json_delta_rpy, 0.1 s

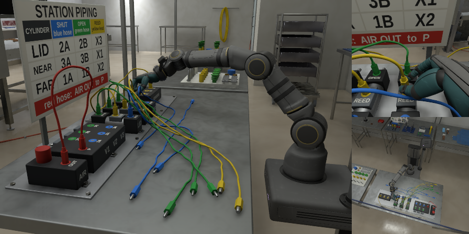R 674 -50 76, 25 69 -68, 94 -34 0, 2, tips 14 29 105, 15 50 106, 6 38 52. Base. Camera 293 1011 357, 19 -93 -31, -98 -20 0

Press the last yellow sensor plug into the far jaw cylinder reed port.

{"arm": {"grip": 0.00}}
